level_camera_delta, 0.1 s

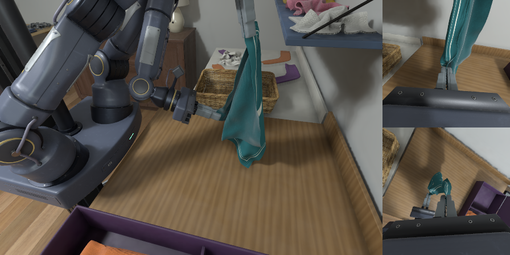R 111 111 447, 25 96 -13, 31 -20 -93, 2. L 59 350 491, 93 36 -9, -10 1 -100, 2. Base. Camera 515, -3 62 78, 100 4 0

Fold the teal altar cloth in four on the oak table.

R495502498499497500498 L496495510500511505498
